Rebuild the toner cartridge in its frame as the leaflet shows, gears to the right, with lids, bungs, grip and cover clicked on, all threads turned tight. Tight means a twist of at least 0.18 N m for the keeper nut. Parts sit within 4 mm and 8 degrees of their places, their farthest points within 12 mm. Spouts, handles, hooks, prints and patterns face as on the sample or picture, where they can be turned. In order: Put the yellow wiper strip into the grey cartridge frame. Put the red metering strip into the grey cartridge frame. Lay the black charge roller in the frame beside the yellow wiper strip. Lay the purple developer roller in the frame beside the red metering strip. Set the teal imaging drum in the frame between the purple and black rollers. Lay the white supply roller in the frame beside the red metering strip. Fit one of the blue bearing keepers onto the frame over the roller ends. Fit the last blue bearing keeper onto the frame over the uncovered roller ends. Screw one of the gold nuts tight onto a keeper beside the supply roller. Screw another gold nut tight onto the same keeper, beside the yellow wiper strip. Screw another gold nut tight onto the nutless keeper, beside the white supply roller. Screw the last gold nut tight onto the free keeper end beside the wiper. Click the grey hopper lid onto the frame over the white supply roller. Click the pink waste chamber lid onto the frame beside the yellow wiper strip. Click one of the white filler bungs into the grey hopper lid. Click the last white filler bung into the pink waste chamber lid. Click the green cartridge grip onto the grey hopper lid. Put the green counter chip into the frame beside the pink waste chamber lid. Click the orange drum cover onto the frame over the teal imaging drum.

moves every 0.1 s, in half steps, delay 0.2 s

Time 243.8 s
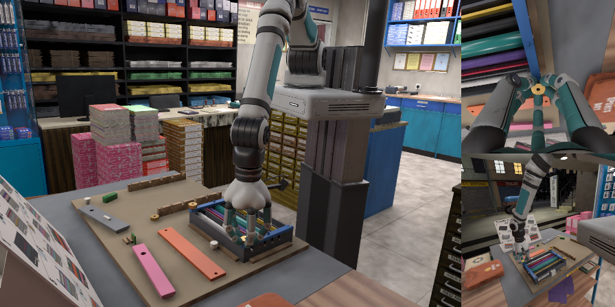C517 R511604428500600500455500411019t500483647i517495647m511514647r490514646l483495647e534459484

R502498501500606500500
R500498503498606499500
R500496503497606500500
R500498503500606500500
R502498501500606500500
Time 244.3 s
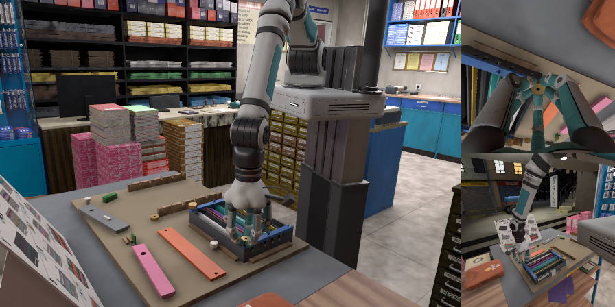C517 R511604428501600500400501498019t500483647i517495647m511514647r490514646l483495647e534459484

R502496501500606500500
R502496501500606500500
R502498501500606500500
R500496503500606500500
R500496503500606500500
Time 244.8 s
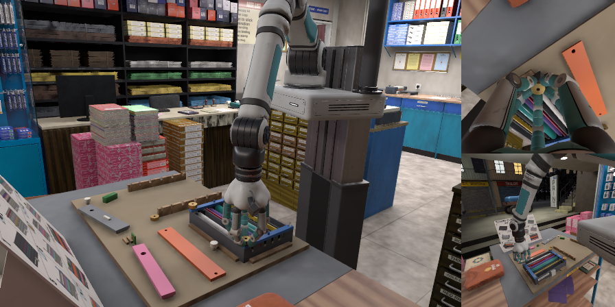C517 R511604428500600500443500582019t500483647i517495647m510514647r490514646l483495647e534459484

R500498503500606500500
R502496501500580500500i481503489r512487490l521504488
R502496501500536500500
R500496503500508500500
hold
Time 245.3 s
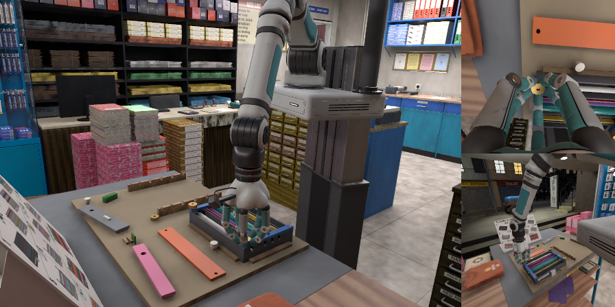C517 R511604428500600500524500597019t500483647i517495647m511514647r490514646l483495647e534459484

hold
Rt500513493i482503489m488486490r511487490l520503489
R503496503500496500500t500506497i491501496m494493496r506494496l510502496
R503496503500490500500t500499500i499500500m500499500r500500501l500501500
R502496504500480500500i501500500m500501500r500501500l499500500
R502496504499464502500m500501499r500501499
R502498504499434502500t500500499i500500499m500501499r500501499l500500499
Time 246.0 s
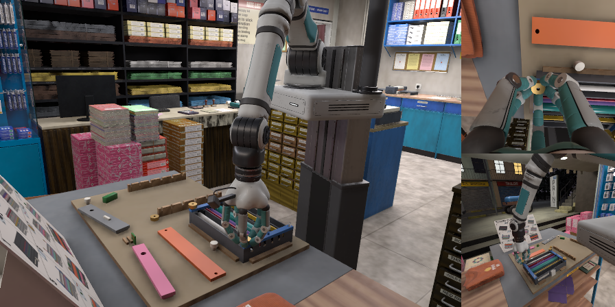C517 R511604428500600500521500598020t500482647i518495647m511514648r490515647l482495648e534459484

R502498501500408500500t500499499i501499499m501501499r499501499l499500499
R502498501500398500500t500496499i504498499m503504500r497504500l495498499
R500498503500396500500m502503500l496498500
R502498504500394500500i502499500
R502498504500394500500r500501500l500499500
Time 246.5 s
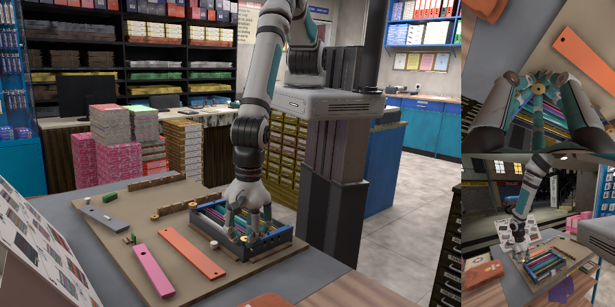C517 R511604428500600500458501591026t500479647i520494647m512517647r488517646l480494647e534459484

R502496501499394502500
R502496501499394502500
R500498503500394500500l500501500
R500498503500394500500
R500498503500394500500
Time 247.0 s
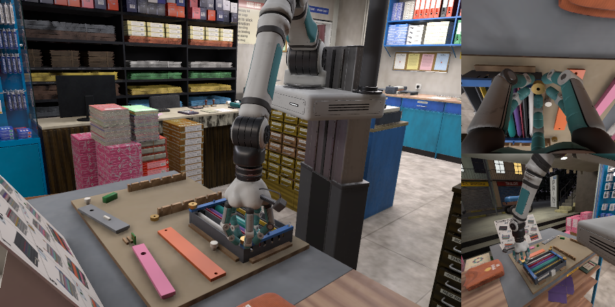C517 R511604428500600499401500515031t500477646i523493647m514519647r487519647l478492647e534458484

R503498503500394500500
R503498503500394500500r500499500
R500498503499394502500
R500498503499394502500
R500496503500394500500
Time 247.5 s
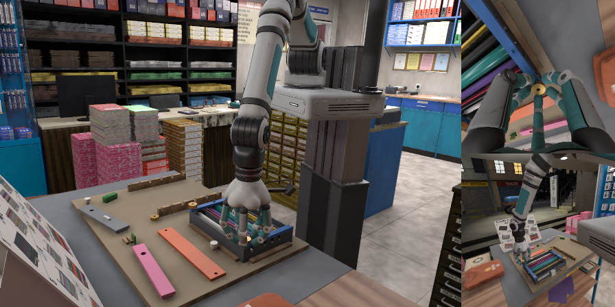C517 R511604428500600500432500426031t500477646i523493647m514519647r487519647l478493647e534459484

R502496501500394500500
R502498501500394500500
R503498503499394502500
R502498504499394502500
R500498503499394502500
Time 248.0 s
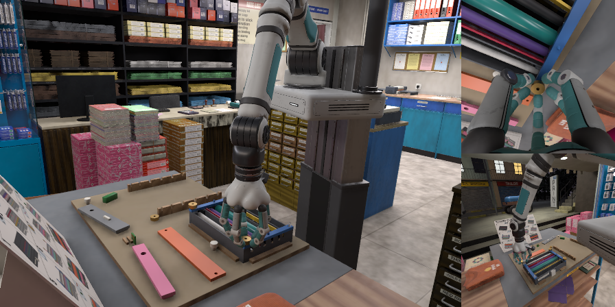C517 R511604428501600500524500403031t500477646i523493647m514519647r487519647l478493647e534459484

R500498503502396501500
R502498501502396501500
R503498503500394500500
R502498504500394500500
R500496503499394502500
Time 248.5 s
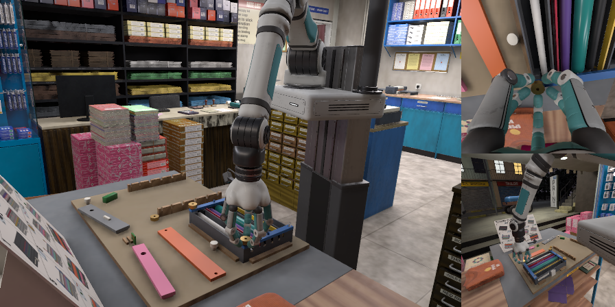C517 R511604428500600500594500465031t500477646i523493647m514519647r487519647l478493647e534459484

R502496501499394502500
R502498501500394500500
R500498503500394500500
R500498503500422500500
R502498504500464500500
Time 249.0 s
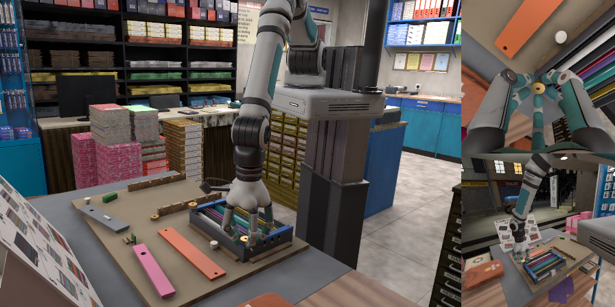C517 R511604428500600500581500559031t500477646i523493647m514519647r487519647l478493647e534458484

hold
hold
Rm499499500l501500500
R502498501500504500500t500503500i496501500m497496500r502497500l505501500
R502498501500510500500t500504500i495501500m496495500r503496500l506501500
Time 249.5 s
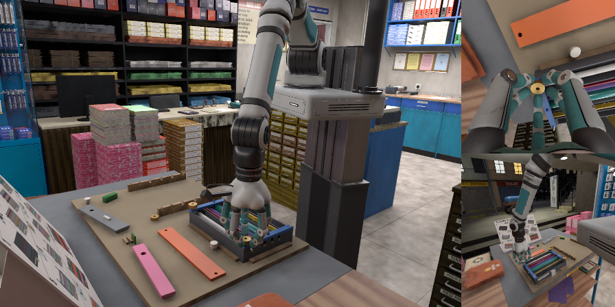C517 R511604429500600500555500584031t500477646i523493647m514519647r487519647l478493647e534459484

R500498503500522500500t500504500i495501500m496495499r503496500l506502499
R500498503498536499500t500504500i495502500m496495499r503496500l506502499
R500498503498564499500i500501500m499499499r503496500l501500499
R500498503500590500500t500502499i496502498m497496498r502497498l505501498
R502500504502602501500t500506497i489503494m493490494r506492494l512503494
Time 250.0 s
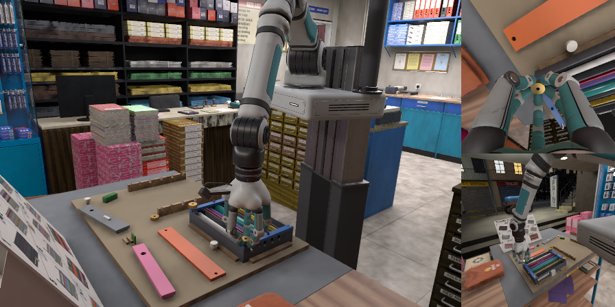C517 R511604428501600500572500570022t500481647i518494648m511515648r489515647l482494648e534459484

R502500504500606500500t500511493i483505490m489485489r510486489l519506489
R500498503500606500500t500512493i482506489m488484488r511485489l520506488
R500498503500606500500r511486490
R502496504500606500500i483504490m489485489
R502496504500606500500
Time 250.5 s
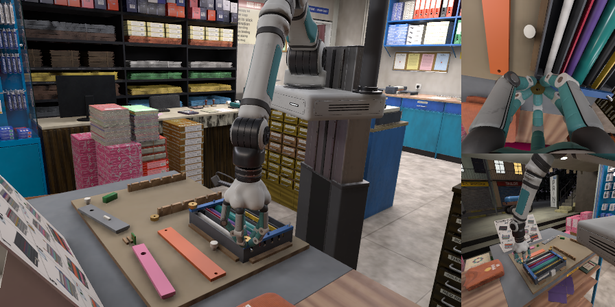C517 R511604428500600500598500482019t500482646i517495646m510514646r490513646l482495647e534459484

R500496503500606500500
R500496503500606500500
R502496504500606500500
R502496504500606500500
R502496504498606499500
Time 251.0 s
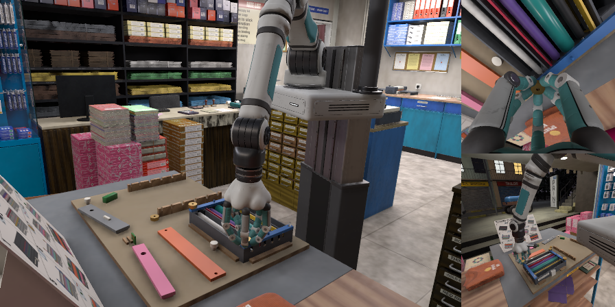C517 R511604428500600500540500408019t500482646i517495646m510514646r490513646l482496647e534459484

R502496504498606499500m488485489l520504489
R500496503501606498500
R500496503501604498500
R500496503500606500500
R500496503500606500500
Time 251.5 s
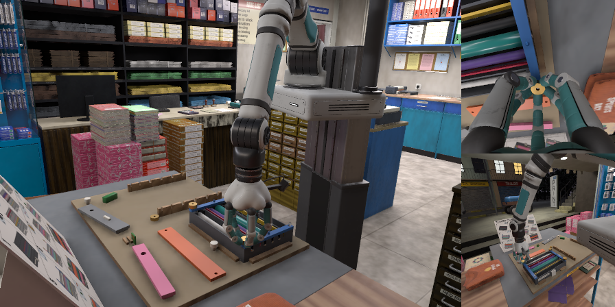C517 R511604428500600500446500416018t500482646i517495646m510513646r490513646l483495647e534459484

R503496503500606500500
R502496501500606500500
R502496501500606500500i482503490m488486489r512487490l520504488
R502496501497606500500
R502496501499606502500
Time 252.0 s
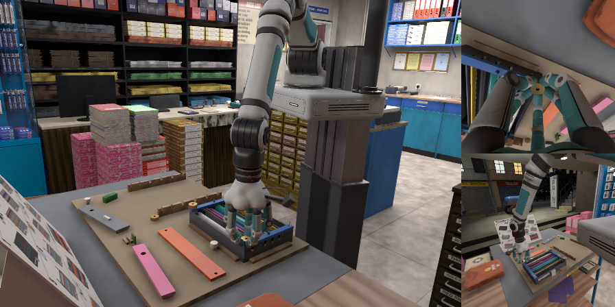C517 R511604429500600500400500498018t500482646i517495646m510513646r490513646l483495647e534459484

R502496501500606500500
R502496501500604500500
R502496501498606499500
R502496501500606500500
R500496503500606500500
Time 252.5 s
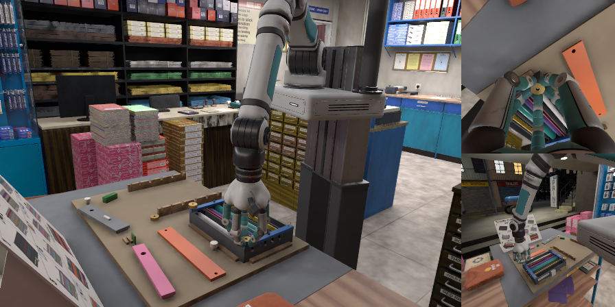C517 R511604429500600500442500582018t500482646i517494646m510513646r490513646l483495647e534459484

R500496503500604500500m486487489r510487490l520503488
R500496503500578500500
R500496503500538500500i483506490m484488489r508486491l520501489
hold
hold
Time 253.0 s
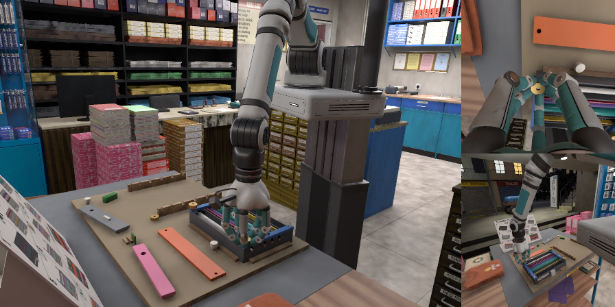C517 R511604428500600500522500598019t500481646i516492646m512513647r493514646l483496646e534459484

R502494501499496502500t500509496i488506494m489491493r504489494l514501493
R502494501499490502500t500502499i496502498m496497498r501497498l504500498
R502494501500480500500t500499500i500499500m500501500r500501500l499500500
R502496501500466500500
R500496503500438500500t500499499i500499499m500500499r500500499
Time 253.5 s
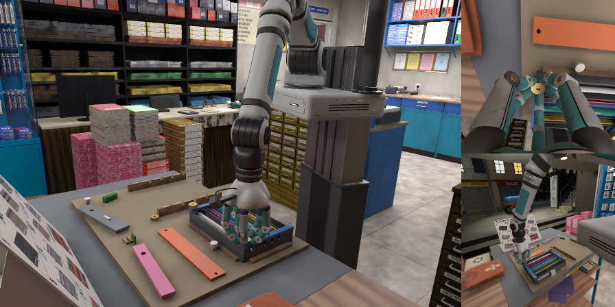C517 R511604428500600499519501598020t500481646i517492647m513513647r492515646l483496647e534459484

R500496503500410500500i500499499m501500499r500500499l500500499
R500498503500398500500t500497500i501499499m502501499r500502499l498499499
R502498501500396500500l498499500
R502498501500396500500m501501500
R502498504500396500500t500501500
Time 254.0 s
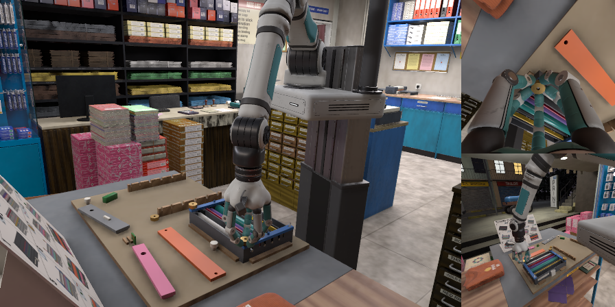C517 R511604428500600500449500586025t500478646i519491646m514515646r491517646l480495646e534459484

R502498504500396500500
R500498503500396500500r500499500
R502498501500396500500t500499500i501501500m500502500r498500500l498499500
R502498501500396500500i502501501r497501501
R503496503499396502500t500499501i502501500m499502500r497501501l499499500
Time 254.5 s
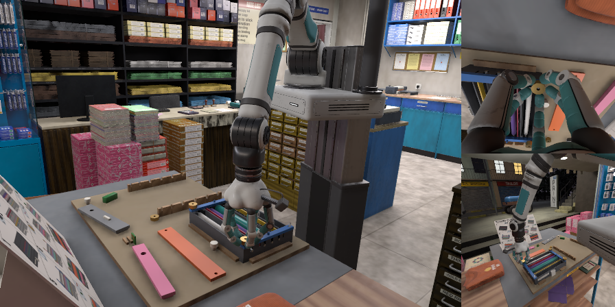C517 R511604428500600500400500507026t500479646i520491646m515516646r490518646l479495647e534459484

R502496504499396502500i501501500
R500498503500396500500i501501500m499501500l500499500
R500498503500396500500r499500500
R500498503500396500500
R502498504500396500500
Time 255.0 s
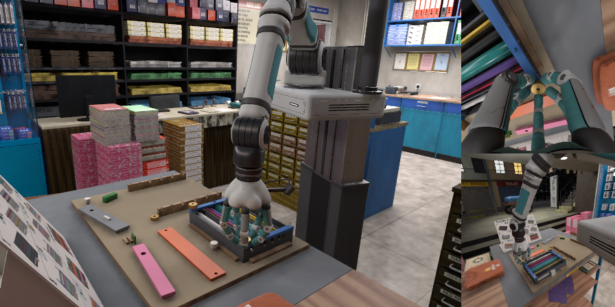C517 R511604428500600500437500422029t500477647i522493646m514518646r487519646l478493647e534459484

R503498503500396500500
R502498501500404500500
R502498501500438500500
hold
hold
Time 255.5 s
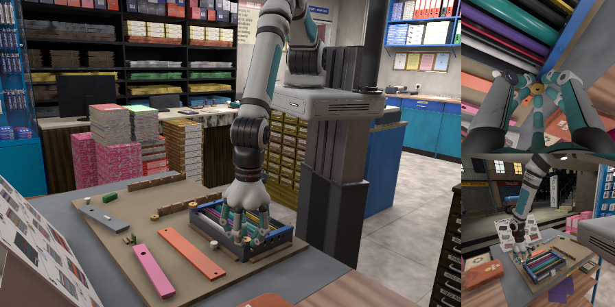C517 R511604428500600500523500403029t500477647i522493647m513518646r487519646l478493647e534459484

hold
R500496503499504502500t500504500i497501500m498498500r502497500l503501500
R500498503500510500500t500506500i495502500m497497500r503496500l505502500
R500498503500522500500m497496500
R500498503500534500500t500506500i495502500m497496500r503496500l505502500
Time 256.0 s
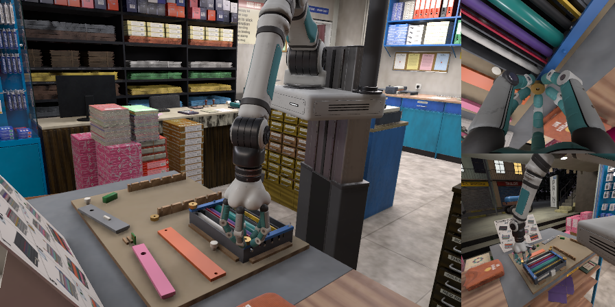C517 R511604428500600499525499403027t500479647i521493647m513518646r487518647l479493647e534459484

R503498503500550500500t500500499i499500500m499498500r499500500l501500500
R503498503500564500500t500506497i492503496m495495496r504493496l508501496
R502500501500572500500t500511494i486506492m491490492r508488492l515502492
R502498501500572500500i488505493m490491493l515501492
R502496501500572500500t500511494i488506492m487492492r506487492l516501491
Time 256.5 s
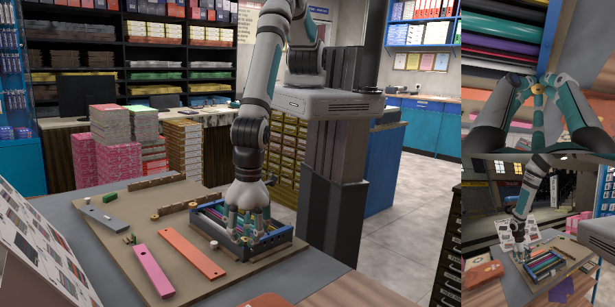C517 R511604428500600500482500402021t500482647i517494647m513514647r490516647l481496647e534459484

R502496501500572500500t500512493i487508491m484492491r505484491l517500491
R500496503500574500500t500513492i487510491m482491490r505482490l519498490
R500496503497570500500t500513493i488512492r503481491l520496490
R500496503497554500500i489513492m481492490r502480491l520495490
R500496503500536500500i489515492m481493490r500480491l520494490
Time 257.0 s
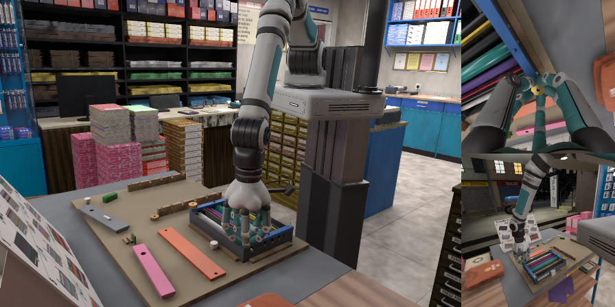C517 R511604428500600500430500429019t500483646i514491645m514511646r494517646l482499646e534459484

R500498503500494500500i490516491r500479490l520492489
Ri490517491m480494490r499479490l521492489
hold
R502498504i490517491r499479490l521492489
hold
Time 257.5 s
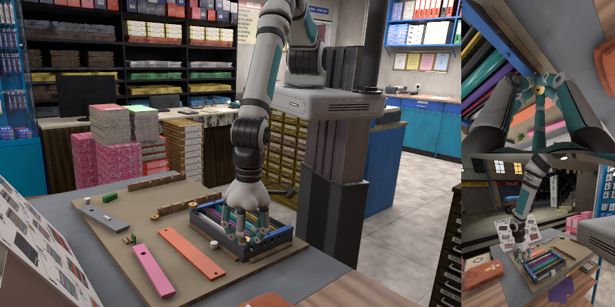C517 R511604428500600499419500442019t500483647i514491645m511513645r493517646l483497646e534459484

Rt500510494i490510493m488494493r503485492l515498492
Rt500503498i497504498m496498498r500494498l506499498
Rt500499500i501500500m501500500r499500500l500501500
Rr499500500l499500500
Rt500499500i501501500m500501500r499500500
Rt500499500i501501500r498500500l499499500
Rt500497500i503500500m500503500r497501500l497498500
Rt500494500i507500500m502505500r494503500l495497500
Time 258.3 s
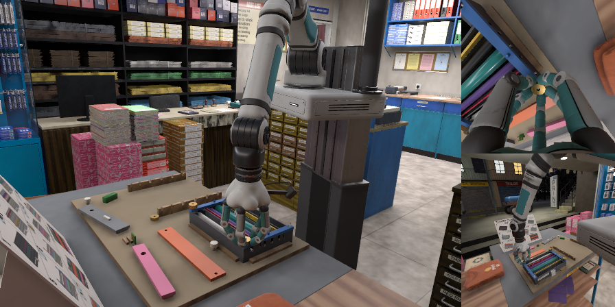C517 R511604428500600499418500442023t500481647i516490646m513515646r493519646l481497646e534459484

Rt500495500i507501500m503506500r492503500l496497500
Rm502504500r495501500l498497500
R502494501i502502501m500501501
R500474503500494500500r500499501
R492456509500484500500
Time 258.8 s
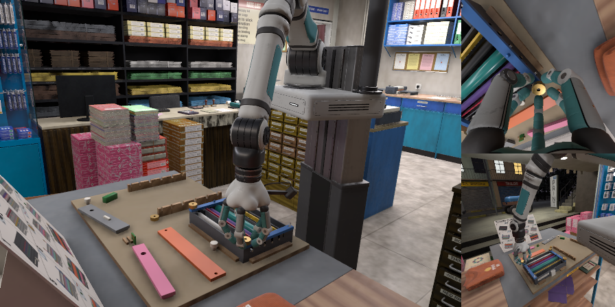C517 R511604428500600499418500443034t500476647i523491646m515521646r486521646l477493646e534459484

R464458532500462500500r500499500
R436472553500442500500
R420486566500430500500
R417494569500422500500
R420498568500416500500
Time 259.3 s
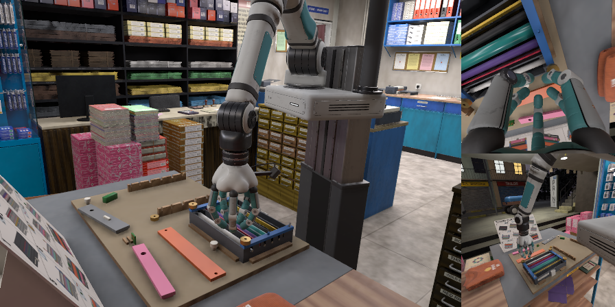C517 R504597434500600499436500423033t500475647i523492647m514520647r486520647l477493646e531452490

R424498564500414503500
R427498564500414503500
R428498562502414501500
R428498559502416501500
R427498561500416500500
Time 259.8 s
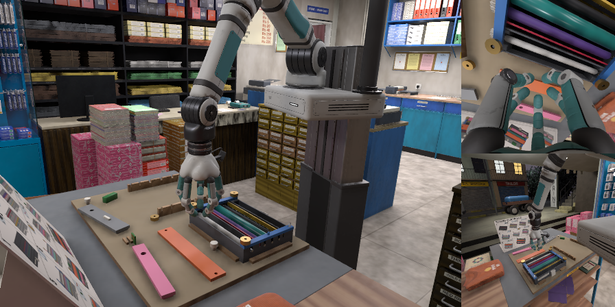C517 R480596453500600499514499401033t500475647i523492647m514520647r486520646l477493646e519451499

R427496564500414500500
R424498564500414503500
R420500566500416503500
R424512564500420500500
R436536556500428500500
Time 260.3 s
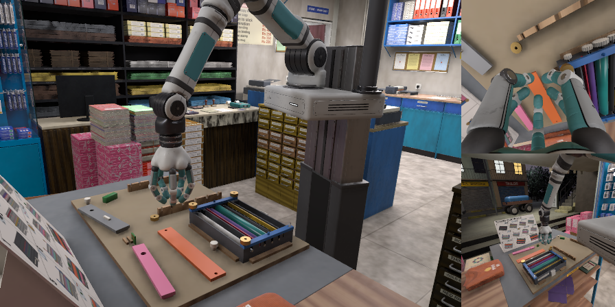C517 R461596467500600500575500434033t500475647i523492647m514520647r486520646l477493646e508452508

R453554542500442503500
R476550522500464503500
R493534508499482502500
R500518503499492502500
hold
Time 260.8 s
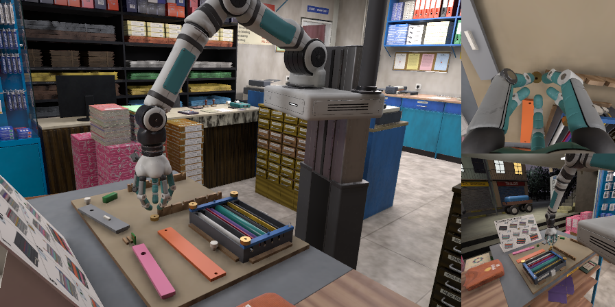C517 R446607479500600500599500487033t500475647i523492647m514520647r486520646l477493646e498462513

R502500501
R502498501500500500500
hold
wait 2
R500510500
R500524497500498500500
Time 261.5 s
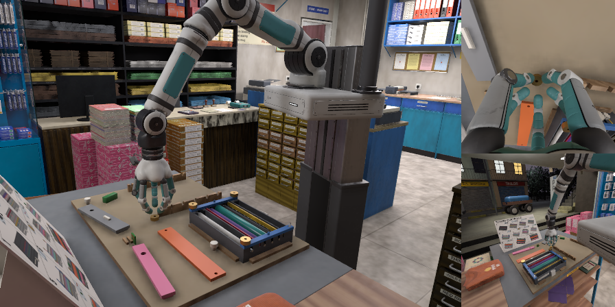C517 R446609479500600500599500489033t500475647i523492647m514520647r486520646l477493646e497464513

R501528498
R502524501
R502518504
R500512503
hold
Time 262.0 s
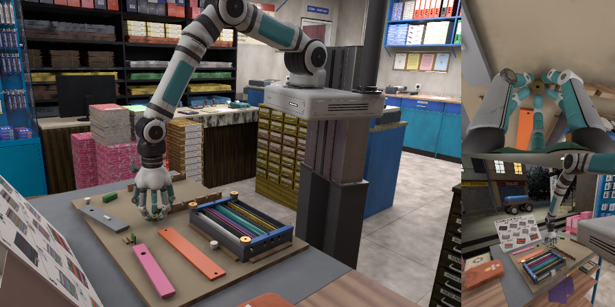C517 R446615479500600500600500490033t500475647i523492647m514520647r486520646l477493646e495468511

hold
R503498503
hold
hold
hold
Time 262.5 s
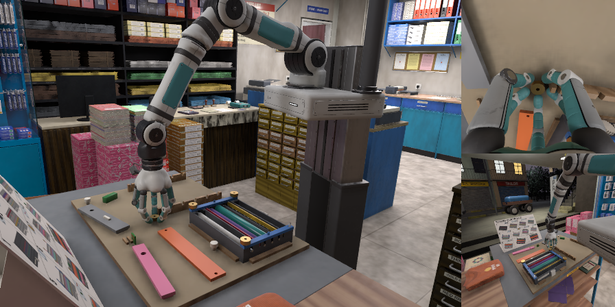C517 R446616479500600500600500490033t500475647i523492647m514520647r486520646l477493646e495470511

Rt500504500i496501500m497496500r502498501l503501501
Rt500505500i495502500m497495500r502496501l504501501
Rt500505500i495502500m496495500r503496500l505501500
Rt500505499i494502499m496495499r504495499l506502499
Rt500505499i494502499m496495499r504495499l506502499
Rt500501500i498501499m498498499r501498499l502501499
Rt500504498i494502496m496494496r504494496l506502496
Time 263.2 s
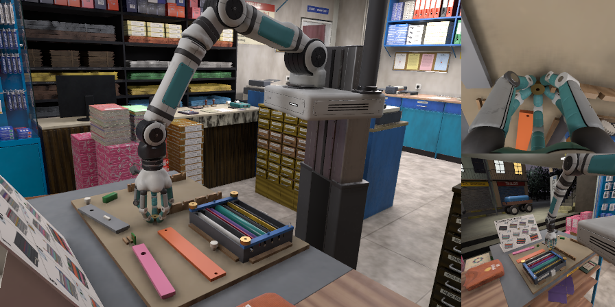C517 R446616479500600500600500490023t500481647i518494647m511515647r488516647l481494647e495470511

Rt500507496i489504493m493490493r507490493l511503493
Rt500508496
R500494503
R502480501500498500500i490504495
R503460503500494500500
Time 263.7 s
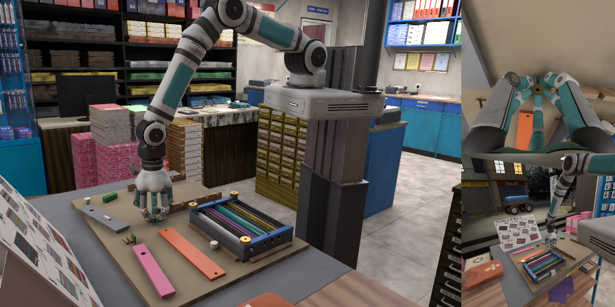C517 R446616479500600500600500490020t500482646i517494646m510514647r489515646l482494646e495470511

R517436499500486500500
R539420491500478500500
R567426481500470500500
R594452473500464500500
R611478469500460500500
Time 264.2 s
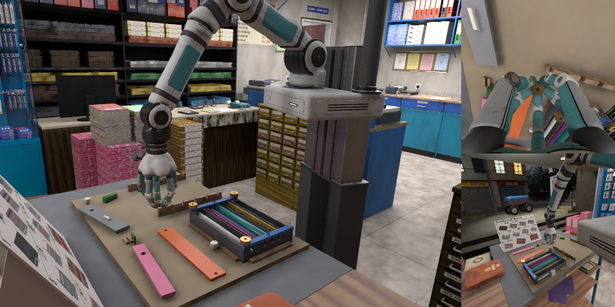C517 R451602477500600500600500503020t500482646i517494646m510514647r489515646l482494646e500459512

R615492467500458500500
R615498467501456498500
R615498467500456497500
R617498469498454499500
R615496470498454499500
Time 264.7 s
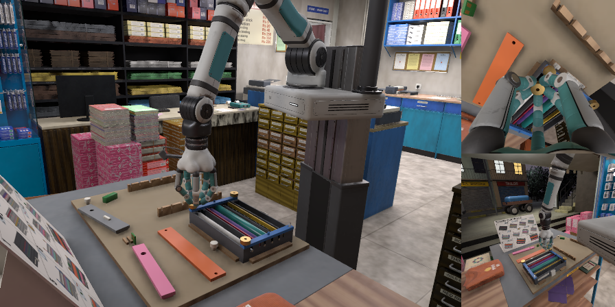C517 R481598468499600501591500540020t500482646i517494646m510514647r489515646l482494646e515447506

R617498469500454500500
R615498467500456500500
R615498467498458499500
R615498467500460497500
R612498468500464497500
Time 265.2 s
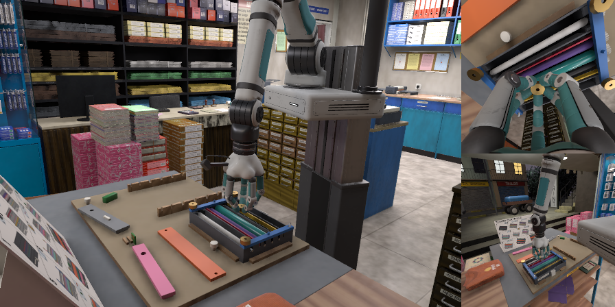C517 R512598459499600500567500574020t500482646i517494646m510514647r489515646l482494646e531443498

R607498471498470499500
R585502478498478499500
R553510488498486499500
R524512494
R508508499500498500500
